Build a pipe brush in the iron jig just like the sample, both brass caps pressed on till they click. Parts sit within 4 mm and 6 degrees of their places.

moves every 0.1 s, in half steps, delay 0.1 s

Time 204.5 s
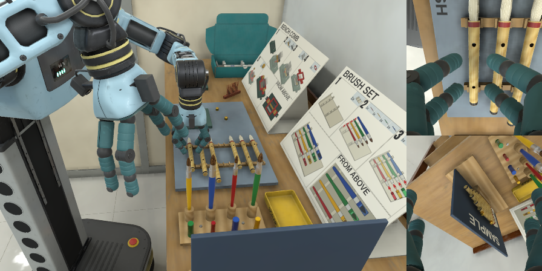C535 R483571338526597496546491588112t519434631i519566631m481566631r481434631e410545300 L495632424500600501599499511023t519520631i519480631m481480631r481520631e477586498

hold
hold
L498512501t500497499i500504499m500505499r500496499
L498526501t500487496i500519493m500520493r500481493
L498536501t500496499i500507498m500507498r500493498
L499538503t500487495i500520491m500520491r500480491
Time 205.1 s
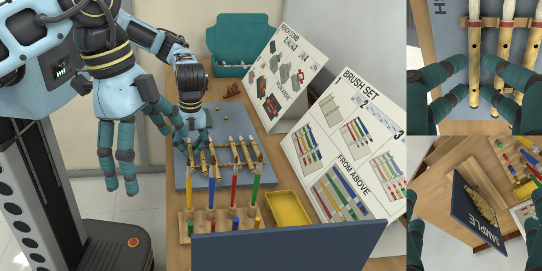C535 R483571338526597496546491588112t519434631i519566631m481566631r481434631e410545300 L495634424500600500599499511007t519512629i519490628m481490628r481510628e477587498

L499526503t500505503i500492504m500492504r500508504
L498514504500500500500t500506503m500489504
Lt500509504i500487505m500487505r500512505
Li500491503m500491503r500509503
L498500501t500501500i500497501m500497501r500503501
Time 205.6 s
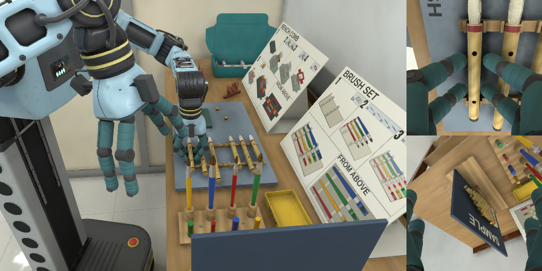C535 R484571338526597496546491588112t519434631i519566631m481566631r481434631e410545300 L495639424500600500599500511017t519516631i519483631m481483631r481516631e476589498

Li500501500m500501500
Lt500495498i500509497m500509497r500493498
Lt500483493i500525488m500526488r500476489
Lt500475487i500536477m500537477r500463477
Lt500477487i500533478m500534477r500466477
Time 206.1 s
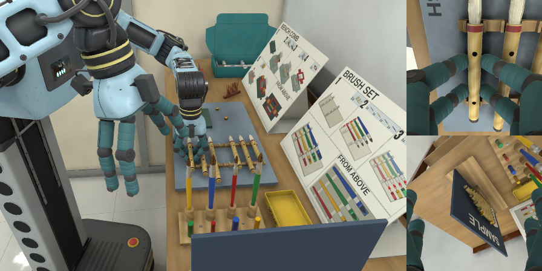C535 R484571338526597496546491588112t519434631i519566631m481566631r481434631e410545300 L495639424500600500599500511007t519512629i519488629m481488630r481512630e476589498

L499488503t500482491i500527484m500527484r500472483
L499470503
L499448517
L499426542m500528483
L498418573
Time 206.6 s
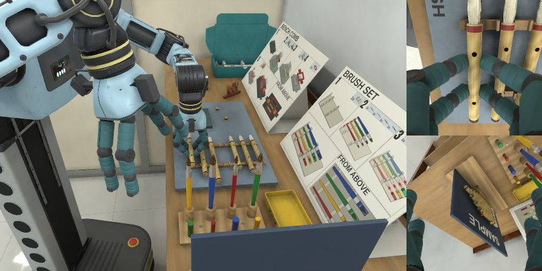C535 R484571338526597496546491588112t519434631i519566631m481566631r481434631e410545300 L495633426501600500599499511007t519511629i519489629m481489629r481511630e476587499

L500420598e495448587
L500428613e486436603
L499432618e476434605
L498432621e462444599
L498432621
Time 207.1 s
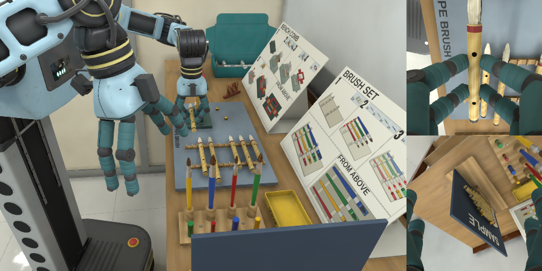C535 R484571338526597496546491588112t519434631i519566631m481566631r481434631e410545300 L496618446501600500599499511007t519511629i519489629m481489629r481511630e475577516

L499438623
L500448624
L501462614
L499478594
L498492566
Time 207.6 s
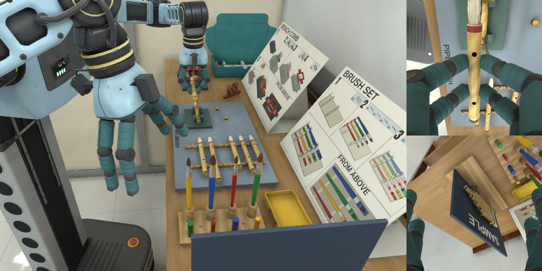C535 R483571339526597496546491588112t519434631i519566631m481566631r481434631e410545300 L496607470501600500599499511007t519511629i519489629m481489629r481511630e462567536

L498504537
L498508516500498500500
L498510504
L498506501
L498504501
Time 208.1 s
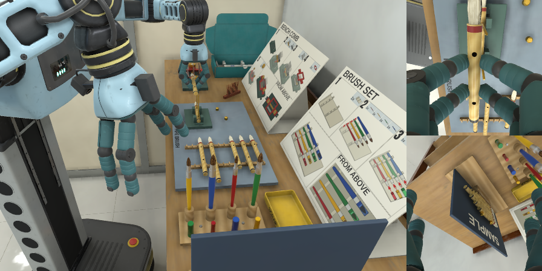C535 R484571338526597496546491588112t519434631i519566631m481566631r481434631e410545300 L496607477501600500599499511007t519511629i519489629m481489629r481511630e456565541

hold
hold
hold
L507504507502502499500
L514508515
L517512518503500498500
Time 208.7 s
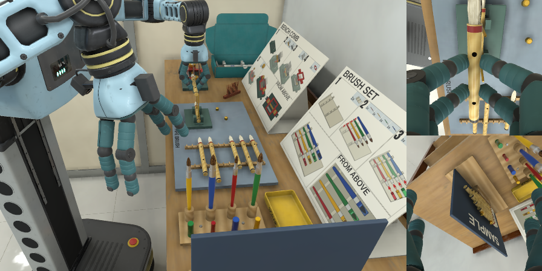C535 R484571338526597496546491588112t519434631i519566631m481566631r481434631e410545300 L497608477501600500599499511007t519511629i519489629m481489629r481511630e456565541

L513514516501500497500
L507516510
L502516503
L498518501
L498518501
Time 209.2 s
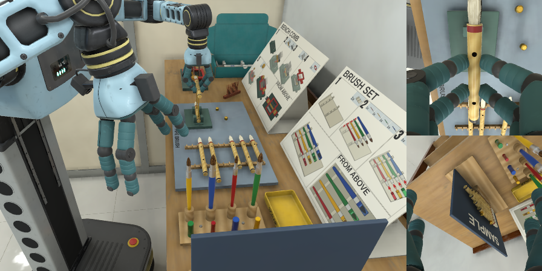C535 R484571339526597496546491588112t519434631i519566631m481566631r481434631e410545300 L499611480502600501599498511007t519511629i519489629m481489629r481511630e455565542

L498514501
hold
hold
hold
hold
L497518499
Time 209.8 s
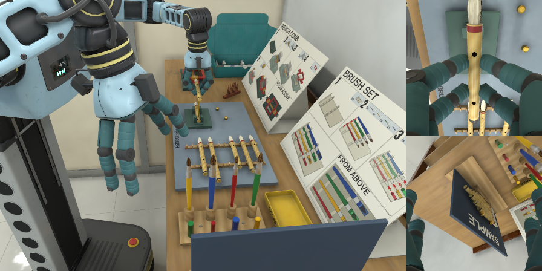C535 R484571338526597496546491588112t519434631i519566631m481566631r481434631e410545300 L499614480502600501599498511007t519511629i519489629m481489629r481511630e455566542

L497538499
L498564501
L498578501
L498578501
L497566499
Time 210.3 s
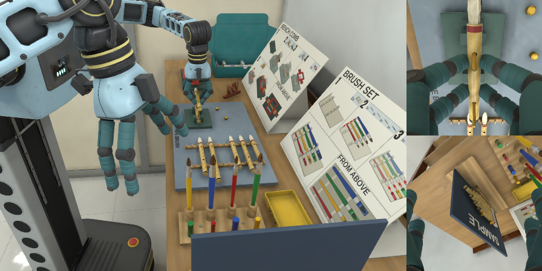C535 R484571338526597496546491588112t519434631i519566631m481566631r481434631e410545300 L499624480502600501599498511007t519511629i519489629m481489629r481511630e454568542

L497542499
hold
L498506501
hold
hold
